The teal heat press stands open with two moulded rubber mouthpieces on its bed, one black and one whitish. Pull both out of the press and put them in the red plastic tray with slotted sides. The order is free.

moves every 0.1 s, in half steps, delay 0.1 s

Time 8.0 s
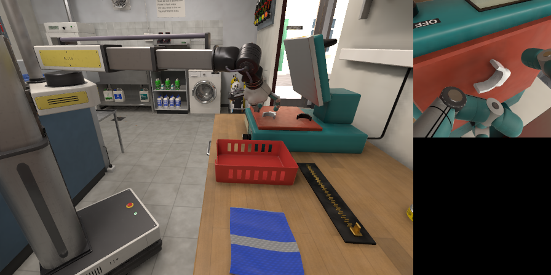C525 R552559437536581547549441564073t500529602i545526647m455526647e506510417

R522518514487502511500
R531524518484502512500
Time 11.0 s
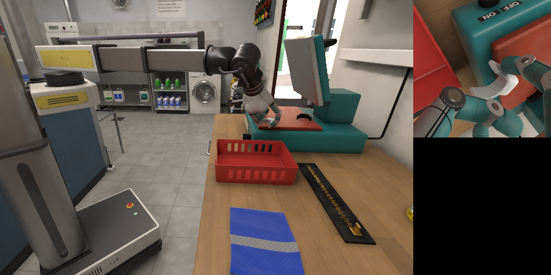C525 R546562408538586534568449553045t500529602i528514648m472514648e501510401

R475522410484516519500
R479520419483514519500
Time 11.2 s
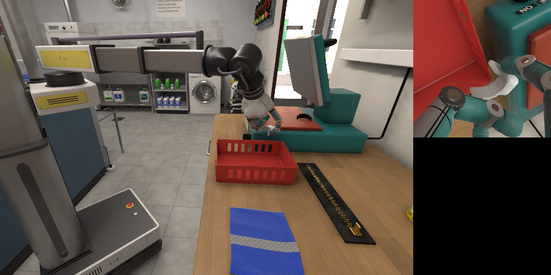C525 R543565397534590528574456551045t500529602i528514648m472514648e501510394

R483516433484512517500
R487512449488510512500
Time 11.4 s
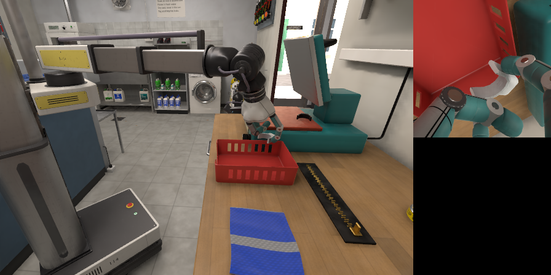C525 R541567389529593521579464550045t500528602i528514648m472514648e501510390

R492508473492504506500
hold
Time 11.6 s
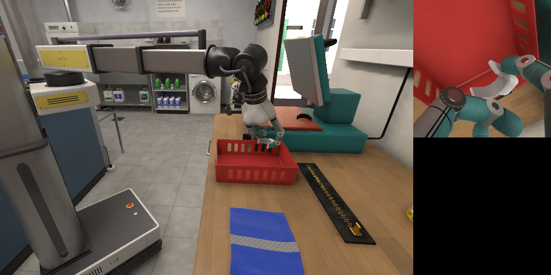C525 R540568384526595516582469549045t500529602i528514648m472514648e502509387

R502500499498500501500
hold
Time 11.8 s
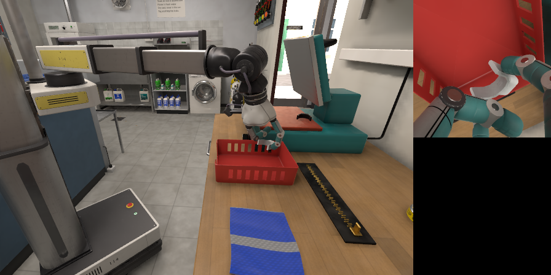C525 R540568384526595516581470549045t500529602i528514648m472514648e502510387

R500500500
R498510501e500512500
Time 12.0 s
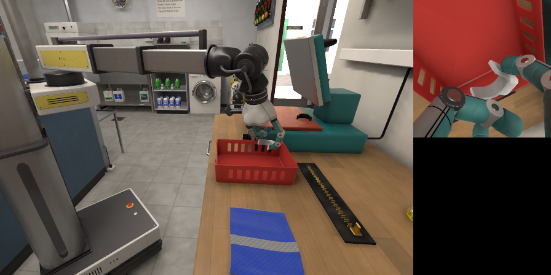C525 R540568384526595515582470549045t500529602i528514648m472514648e503509387

R498526501e499528498
R500544500e502540499
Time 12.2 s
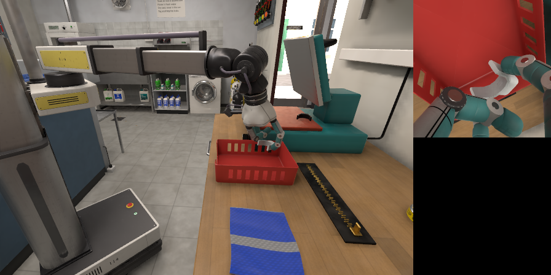C525 R540570384526595515582470549045t500529602i528514648m472514648e503510387

R500554500e504546500
R500558500e505546502
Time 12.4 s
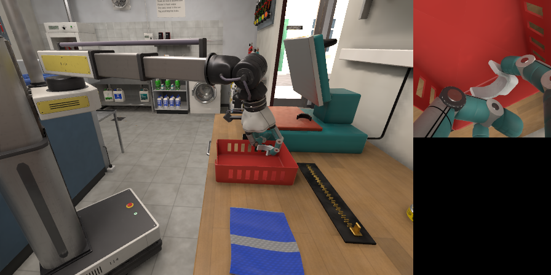C525 R540574384526595515582470549045t500529602i528514648m472514648e502514387

R500556500e504546500
R501550502e500546500
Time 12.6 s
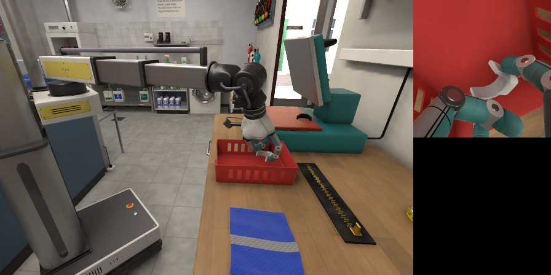C525 R540580383525596515582471549045t500529602i528514648m472514648e503519387

R501538502e496540497
R500518500
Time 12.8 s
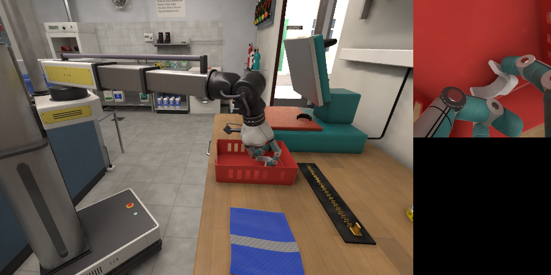C525 R540584384525596515582470549045t500528602i528514648m472514648e503524388

hold
hold
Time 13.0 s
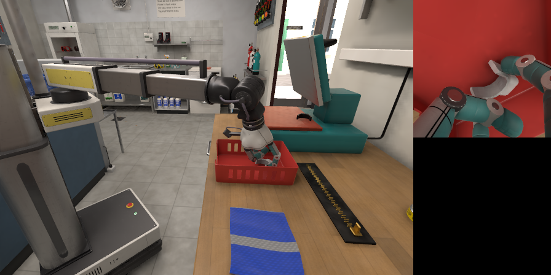C525 R540586384526595515582470549045t500529602i528514648m472514648e503527387

hold
hold
Ri513507500m487507500
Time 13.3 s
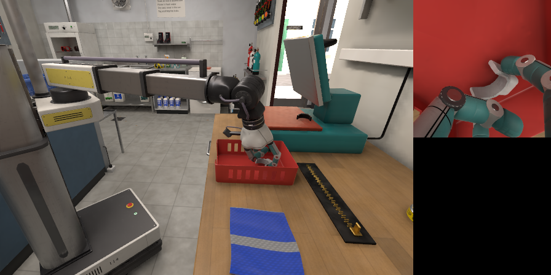C525 R540586384526595515582470549045t500529602i528514648m472514648e502527387

Ri515509501m485509501
Ri517509501m483509501
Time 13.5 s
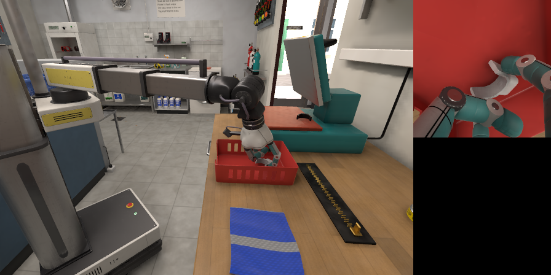C525 R540586384526595515582470549047t500529602i530515648m470515648e502527387

Ri513508499m487508499
Ri506505498m494505498
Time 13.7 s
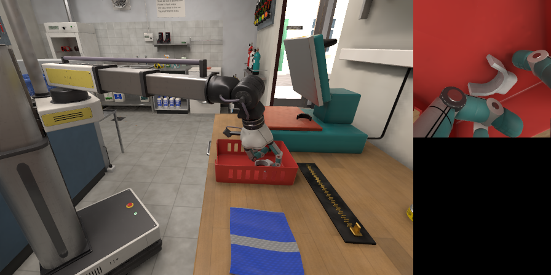C525 R540586384526595515582470549065t500529602i541522649m459522649e502527387

Ri501502498m499503498
hold
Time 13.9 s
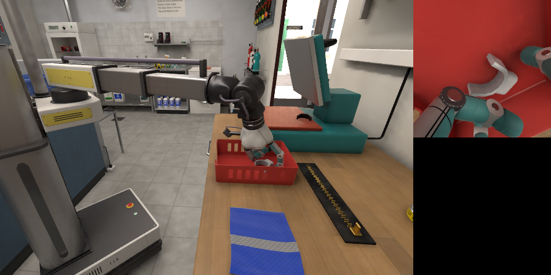C525 R540586384526595515582470549074t500529602i547526648m453525648e502527387

Ri499500500
Rm501500500
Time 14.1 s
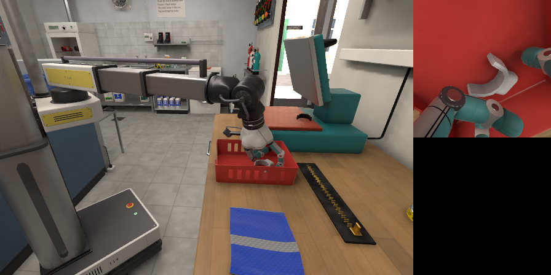C525 R540586384526595515582470549074t500529602i546526647m454526647e502527387

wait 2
R500494500
R500482500e499482498
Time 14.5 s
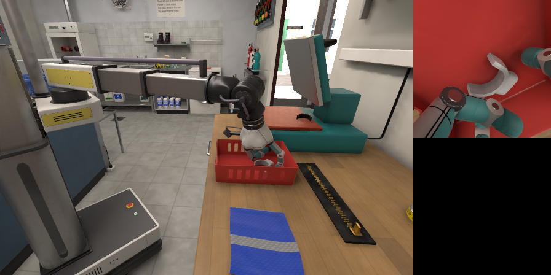C525 R540586384526595515582470549073t500529602i546526647m455526647e502527387

R500466500e499466498
R500452500e496458497
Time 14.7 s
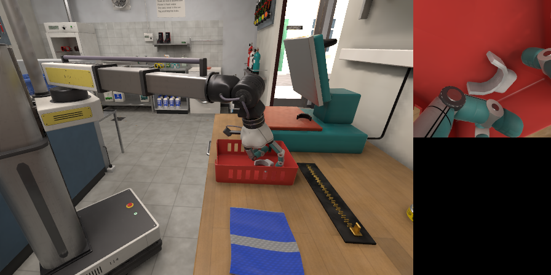C525 R540584384526595515582470549073t500529602i546526647m455526647e503525387

R500446500e496454497
R500450500e499454498
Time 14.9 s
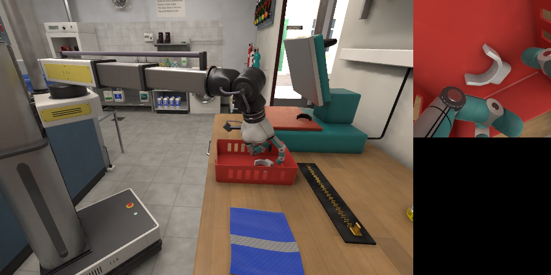C525 R540580384526595515582470549073t500529602i546526647m455526647e502521387

R500462500e502460499
R500480500e502480499
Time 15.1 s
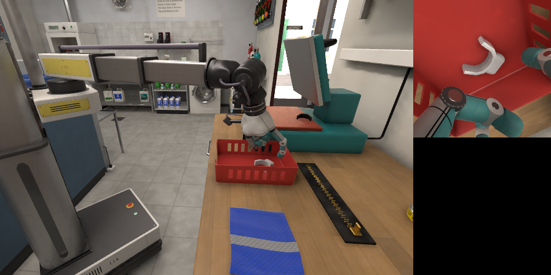C525 R540574384526595515582469549073t500529602i546526647m455526647e502516387

hold
hold
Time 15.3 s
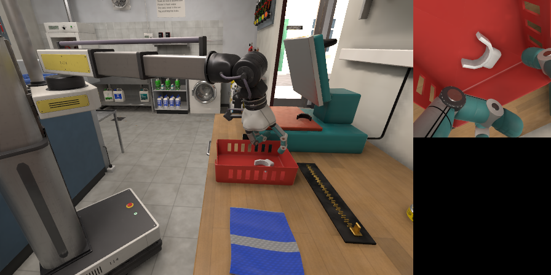C525 R540572384526595515582470549073t500529602i546526647m455526647e503513387

hold
hold
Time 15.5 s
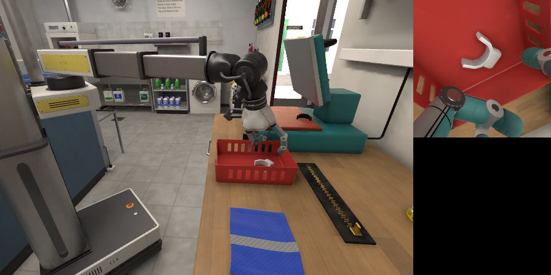C525 R540572384526595515582470549073t500529602i546526647m455526647e503513387

R511494515501508493500
R524490526504514485500
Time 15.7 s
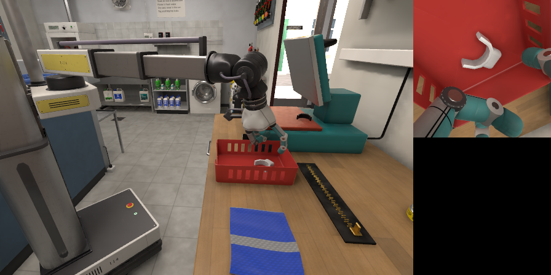C525 R540572384526595515582470549073t500529602i546526647m455526647e503513387

R534484539504520480500
R542480546505522478500
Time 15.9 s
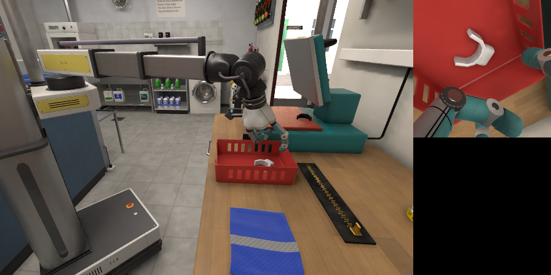C525 R542571386532594515582465545073t500529602i546526647m455526647e502513390

R548476555508524474500
R551472560508526474500
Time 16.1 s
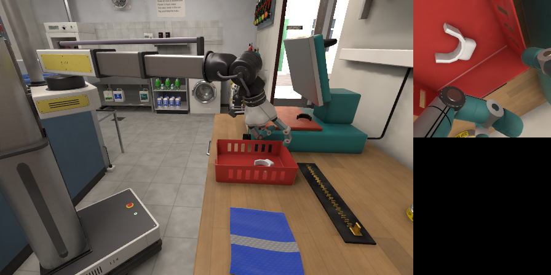C525 R547569391540591513583458537073t500529602i546526647m455526647e501513395

R556472571508528474500
R558472579508528476500
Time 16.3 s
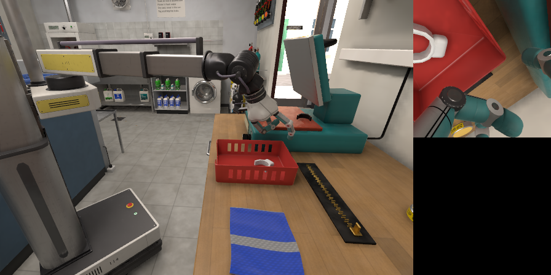C525 R553566397549586512581449528073t500529602i546526647m455526647e500513401

R557474586508526479500
R556476590505524482500
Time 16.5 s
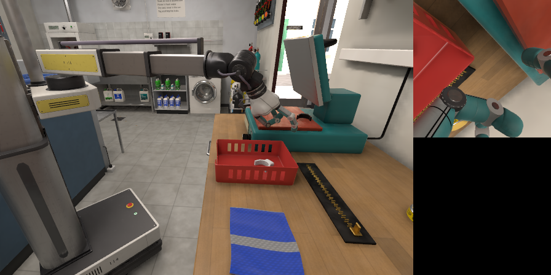C525 R559563405558581509579442518073t500529602i546526647m455526647e501513410

R556480595504522485500
R556482593503520488500
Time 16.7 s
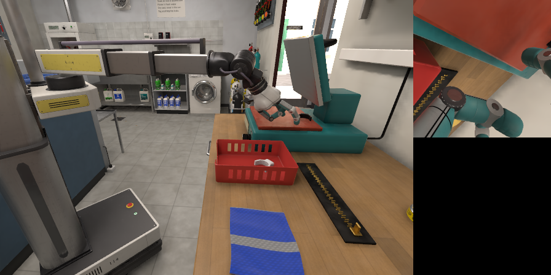C525 R565561415563577505577436510073t500529602i546526647m455526647e503513421

R552484590504518489500
R548486586502518490500
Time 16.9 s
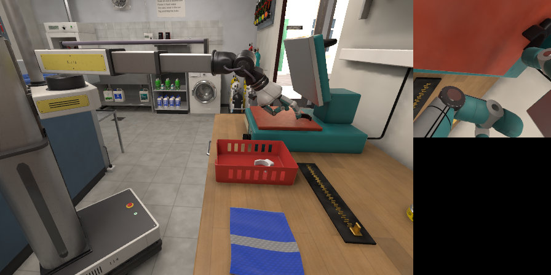C525 R571559424567574500574433503073t500529602i546526647m455526647e506513432

R542488573503516492500
R533490560504512494500
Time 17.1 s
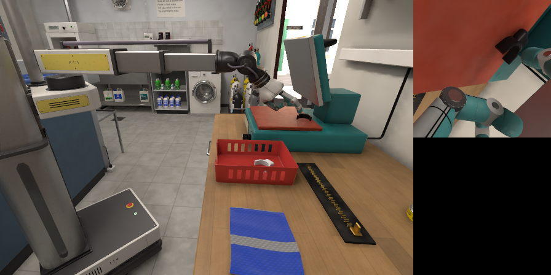C525 R577557433569572496572430498073t500529602i546526647m455526647e510513442

R518494533
R505498511499502498500
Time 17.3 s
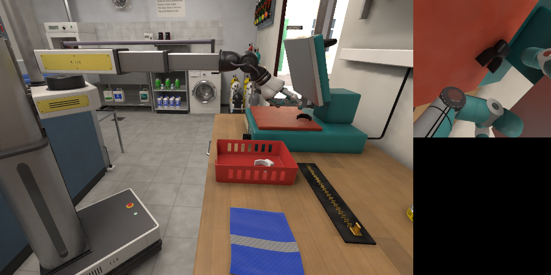C525 R580556440571570494570429493073t500529602i546526647m455526647e512513449

R500498500
hold
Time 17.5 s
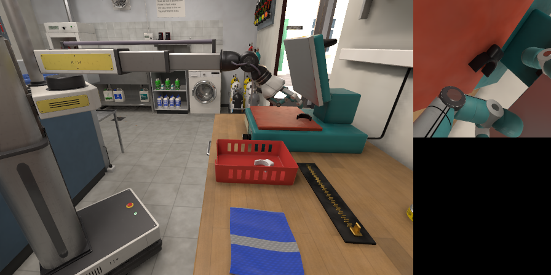C525 R581556441571570493569428493073t500529602i546526647m455526647e513513450

hold
R500508500e502508499
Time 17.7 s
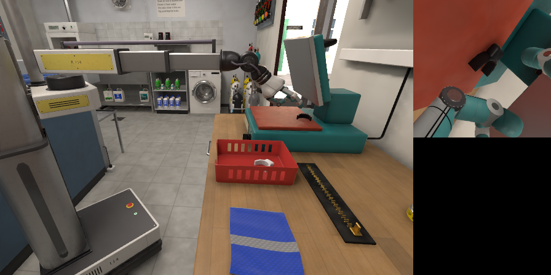C525 R581556441571570493569428493073t500529602i546526647m455526647e513513450

R500520500e502518499
R500524500e502524499
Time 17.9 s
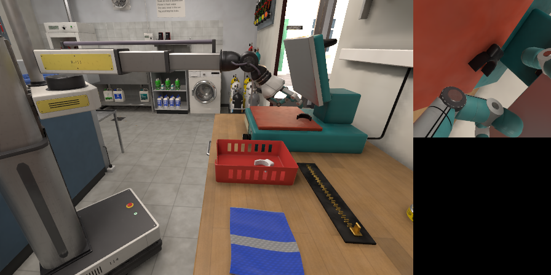C525 R581557441571570493569428493073t500529602i546526647m455526647e513514450

R500514500e502514499
R500504500
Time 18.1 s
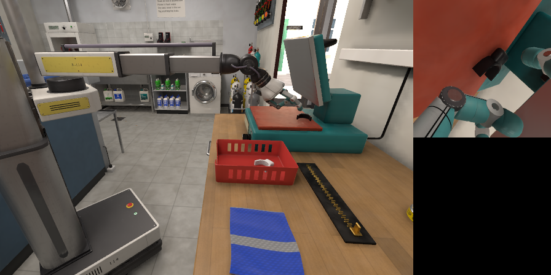C525 R581559441571570493569428493073t500529602i546526647m455526647e513516450

hold
hold
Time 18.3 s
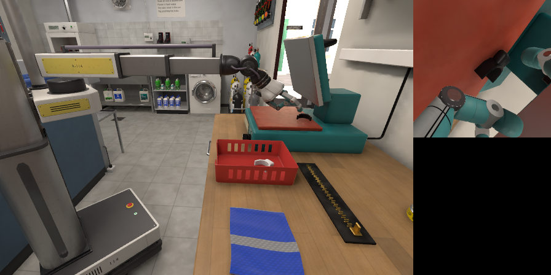C525 R581560441571570493569428493073t500529602i546526647m455526647e513517450

hold
R515512499502500508500
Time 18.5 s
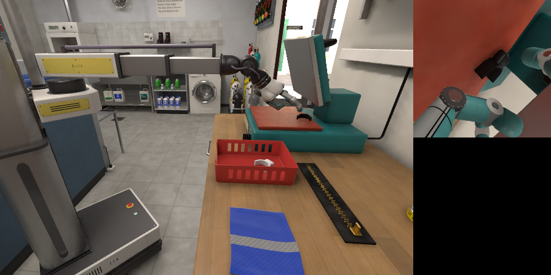C525 R581560441571570493569428493073t500529602i546526647m455526647e513517450

R530522497502500514500
R540528496502500519500
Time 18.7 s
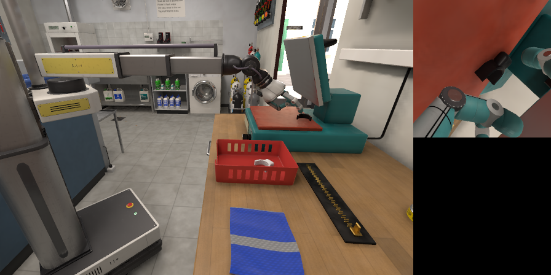C525 R583561441569572494572431493073t500529602i546526647m455526647e515517450

R539526497501498520500
R532522498501498517500
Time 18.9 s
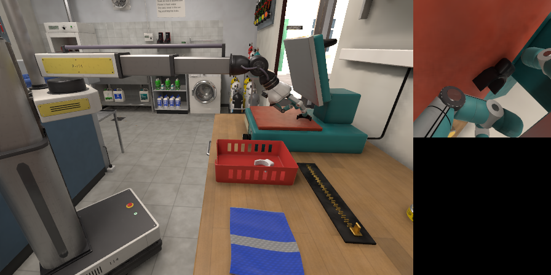C525 R587564441564577494577436492073t500529602i546526647m455526647e522517449

R523516498502500513500
R511508499
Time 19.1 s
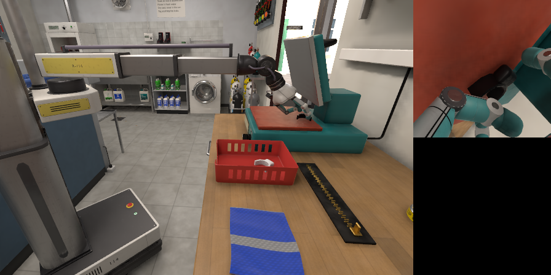C525 R590566440559581495580441493073t500528602i546526647m455526647e528517449

hold
R500500500500500500500
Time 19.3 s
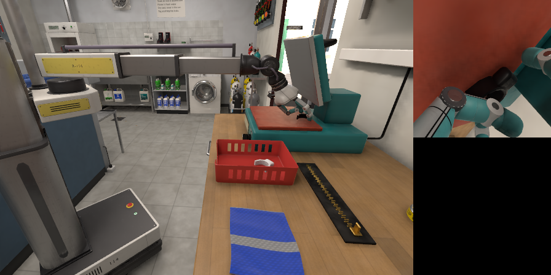C525 R591567441558582495581442492073t500529602i546526647m455526647e531517448

hold
Ri491496500m508495500
Ri486492500m514492500
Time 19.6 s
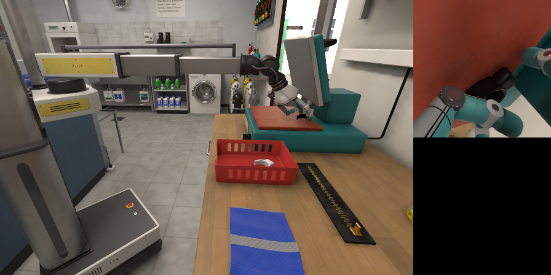C525 R591567440557582495581442492073t500529602i546526647m455526647e531517448

Ri486492500m513492500
Ri489493500m511494500
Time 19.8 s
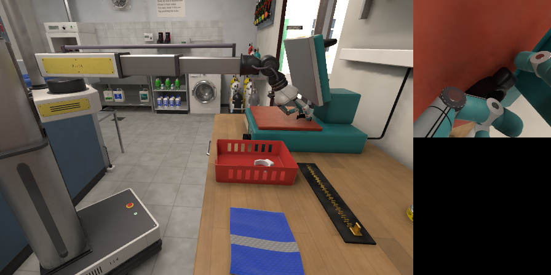C525 R591567440557582495581442492059t500528602i536521647m464521647e531517448

Ri492495499m507496499
Ri488494498m512494498
Ri488494498
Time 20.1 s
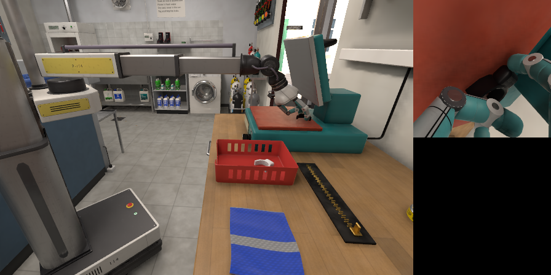C525 R591567440558582495581442492053t500529602i533518647m467519647e531517448

hold
Rm510496499
hold
Ri490496498
hold
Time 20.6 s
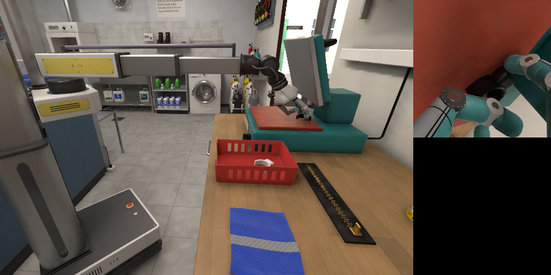C525 R591567440558581495581442492050t500529602i531517647m469518648e531517448

hold
R486496493501504497500
R473492486501508493500
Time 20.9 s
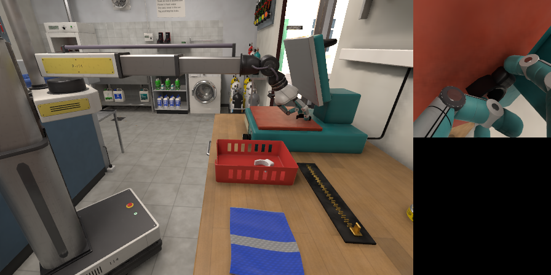C525 R591567440558581495581442492050t500529602i530516647m469518648e531517448

R456484477501514488500
R444480471504518485500
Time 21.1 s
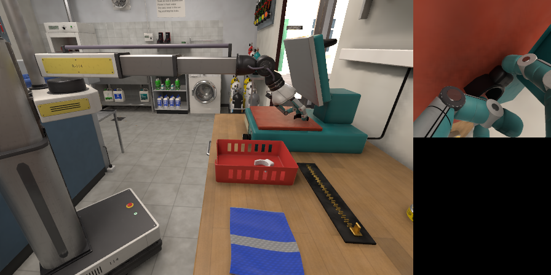C525 R588566438560579493579439489048t500529602i530514647m469516648e527517448

R428480461506520484500
R419482450505522487500
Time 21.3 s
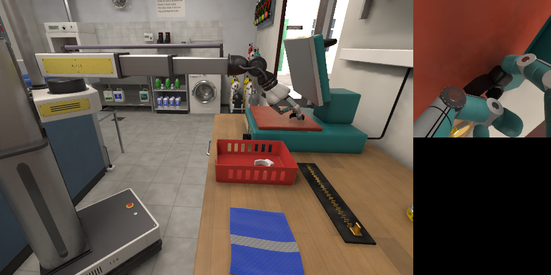C525 R581564435564576490574435482048t500529602i529514647m469516648e520517447

R415490443506522490500
R417496442506522495500
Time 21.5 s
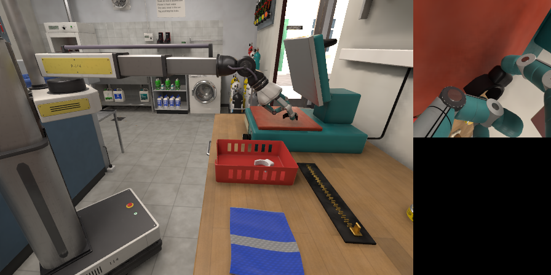C525 R572562429567573486569432475048t500529602i529514647m469516648e510517444

R420502439507520501500
R420508439506520504500
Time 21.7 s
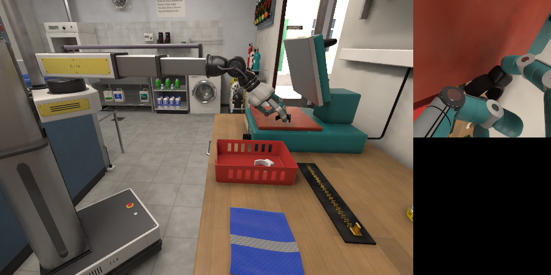C525 R564562423566573483566432468047t500529602i529514647m469516648e501517441

R421514436508520507500
R422520438508520512500
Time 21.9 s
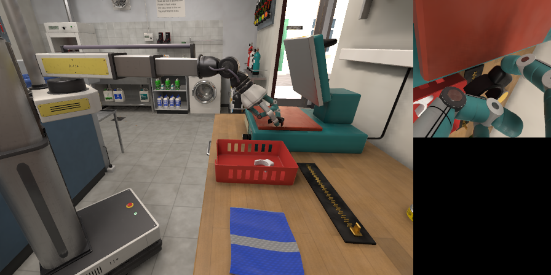C525 R555563416564574480565434462047t500528602i529514647m470516648e494517437

R424524439509520518500
R425528440508520521500
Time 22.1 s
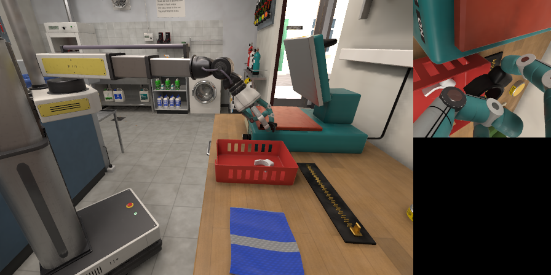C525 R547565409559578478565439455047t500529602i529514647m470516648e488517432

R427528444508522525500
R430530447507522528500
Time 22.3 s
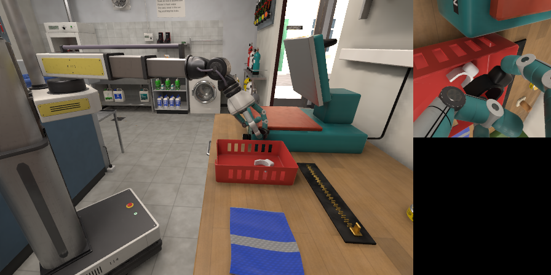C525 R538568403551583476566445448047t500529602i529514647m470516648e485517428

R439526456506520526500
R449522462504518522500
